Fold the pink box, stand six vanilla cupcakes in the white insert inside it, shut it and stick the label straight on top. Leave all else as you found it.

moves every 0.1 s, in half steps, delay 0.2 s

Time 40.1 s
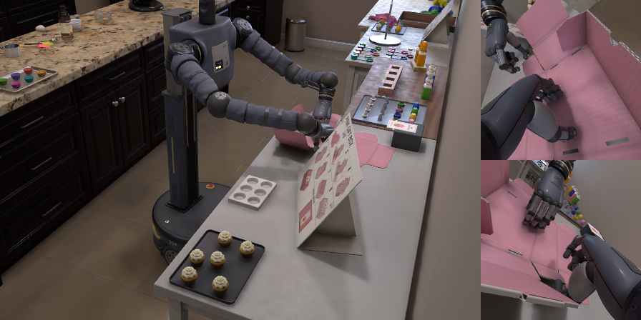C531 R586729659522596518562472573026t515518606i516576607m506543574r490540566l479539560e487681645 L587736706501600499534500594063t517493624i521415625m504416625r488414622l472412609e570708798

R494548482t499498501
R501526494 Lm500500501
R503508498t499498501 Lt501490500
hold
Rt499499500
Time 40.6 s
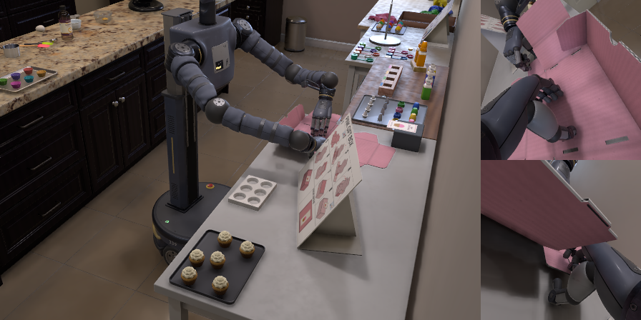C531 R582738653526594522561466572026t517518606i516576607m506543574r490540566l479539560e485687646 L587736706501600499534500594063t517492624i521415625m504415625r488414622l472412609e570709798

R507504502503498498500t499499500 Lt500490500m500500501
R511504511506498495500
R516504518509498495500
R517506519508496494500
R516498518508496494500
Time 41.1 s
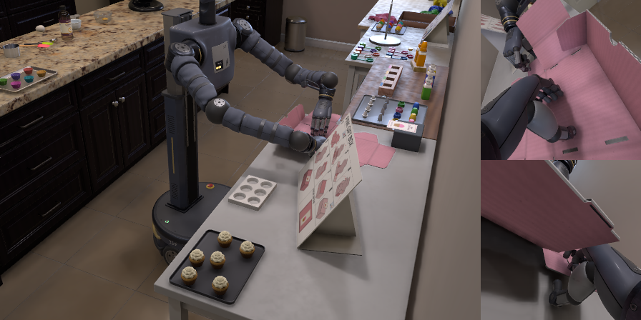C531 R583738655528593525560463571028t515517607i516576607m506543574r490540566l479539560e485688646 L587736706501600499533500594063t516492624i521415625m504415625r488414622l472412609e570709798

R513486517508498494500 Lt499490500m500499501
R516474521
R521464527501500502500
R526464538493500508500t501501500
R531472547487500513500e521460501 Lt499489501
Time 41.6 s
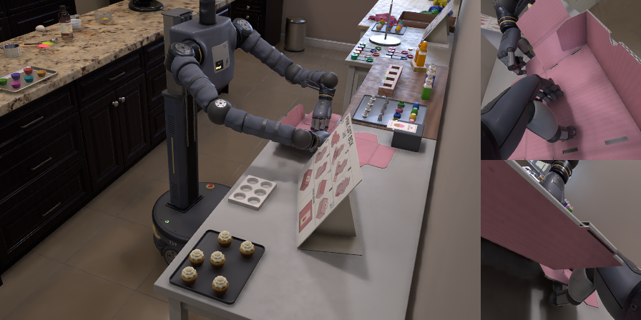C531 R587733660531590530557457570028t515517607i516576607m506543574r490540566l479539560e487689648 L587736706501600500533500594063t516492624i521415625m504415625r488414622l472412609e570709798

R535484552482502516500
R535498552481502517500
R532514551479502516500 Lt498489500
R532526548479502516500
R528536539484500515500t500501499
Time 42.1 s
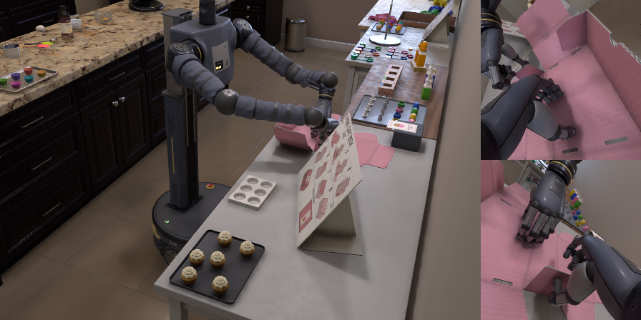C531 R594729674519597514562477575027t516517607i516576607m506543574r490540566l479539560e496679651 L587736706501600500533500594062t516492625i521415625m504415625r488414622l472412609e570708798

R520544525487500513500 Lt498489499
R513544513489500509500t500500499
R506538505492502506500 Lm501499501
R506526501495502504500e510498510
R503514498497500502500t500499500
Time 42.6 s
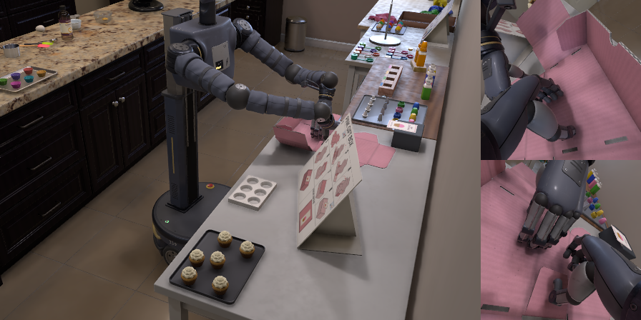C531 R598738681509600502564493576026t516518606i516576607m506543574r490540566l479539560e504679659 L587736706501600500533500594062t516492625i521415625m504414625r488414622l472412609e570709798

hold
Lt497490499
Rt500498500
R500492490502494503500 L498510501501500502500
R493456478503484508500 L496476505501498502500
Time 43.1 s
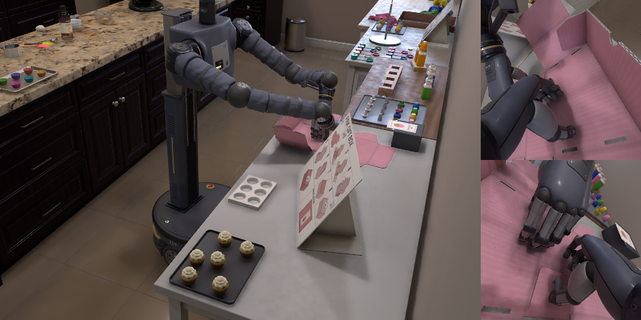C531 R598739681508600500564495576026t516518606i516576607m506543574r490540566l479539560e505678659 L587736706501600500533500594062t516492624i521415625m504414625r488414622l472412609e570708798

R483426475503482508500t500496501i500502500 L489440516501496502500t500497500
R470418488502486506500 L476412528503492500500t502507501m500501500
R454426503499494506500t499496503i499504503e467456460 L460412540506488498500t502511500i500498500m500499499r500498500l500499500
R438438515498502504500e448452442 L454422548508486497500t501509500
R427450526498506504500t499495507i499504507 L457440553507480500500t501507500i500496500m500496499r500496500l501498500
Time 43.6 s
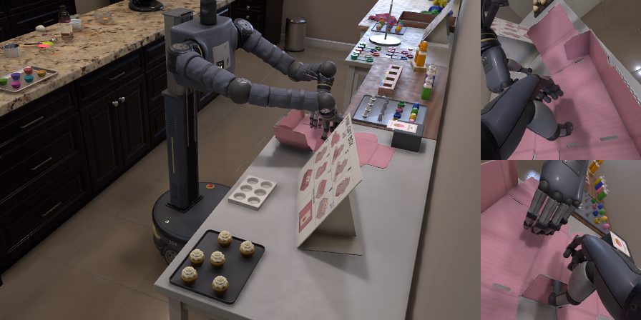C531 R592723678502600502556497583032t516514608i516579608m506543574r490540566l479539560e502669655 L582721712501600502527498596060t514489624i521414625m504414626r488414622l472412609e573705802

R424456536500508503500i500504506 L465460557508474501500l500497499
R428462548498508501500i500503505 L475476562508468501500t500505500i500496500m500496500r500496500l500496498
R434468558498506501500t500500502e452466471 L482482565508466501500
R451480551501504502500e469472483 L485486569508466501500
R477492525 L488490570508466501500t500501500
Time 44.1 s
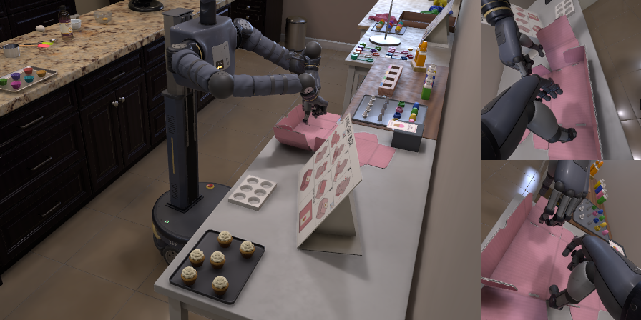C531 R574712686501600500561500580040t515509615i515585616m506543574r490540566l479539560e488661643 L574711726501600509505491600072t515496624i521409625m504409625r488409622l473410609e575702811

R495500506 L493494553508472501500
L497498525
hold
hold
hold
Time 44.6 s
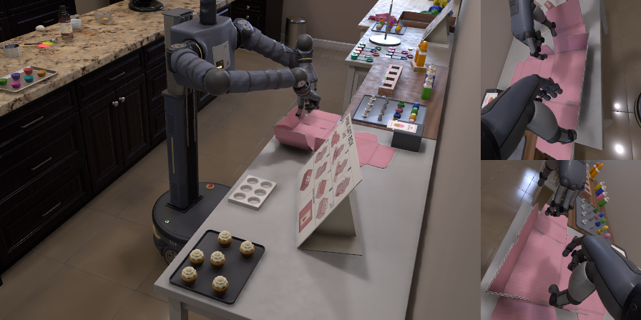C531 R570710691500600501562500579039t515510616i515585617m506543574r490540566l479539560e484657641 L572709739497599514483486598075t515498624i521408625m504408625r488408622l473410609e574701822

hold
hold
R500500503
hold
R498500501
hold
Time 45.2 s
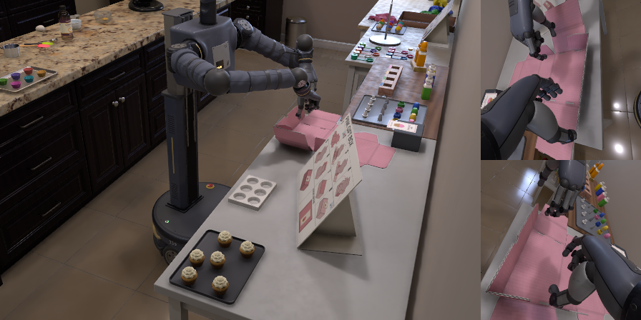C531 R570710692500600501562500579039t515510616i515585617m506543574r490540566l479539560e484657641 L572709739497599514484486598075t515498624i521408625m504408625r488408622l473410609e574701822

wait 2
Rt500498502i500503503m500500505r500500501
Rt502491506i502510507m499503520r500497512l501499504
Rt501485508i504513508m498524542r498512541l501501526
Rt498483505i505514505m498555544r497539553l497524546
Rt500488501i504507501m499552528r497565540l492558539
Ri502505499m500538508r500548516l491559517
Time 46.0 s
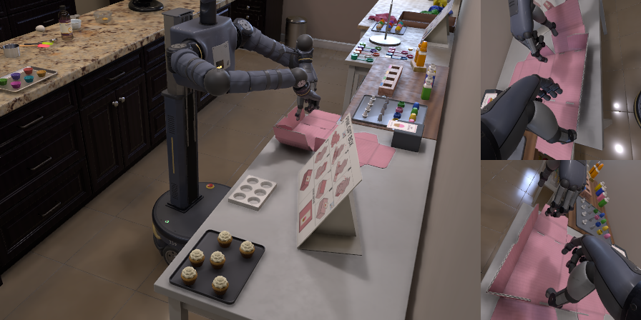C531 R569710692500600501562500579055t516501622i517595624m505547597r490538583l480537568e484657641 L572709739497599514484486598075t515498624i521408625m504408625r488408622l473410609e574701822

Rt500497499i501504499m500517500r501525500l497536498
Rt499498500r500512498l500514495
Rl501508496
hold
hold
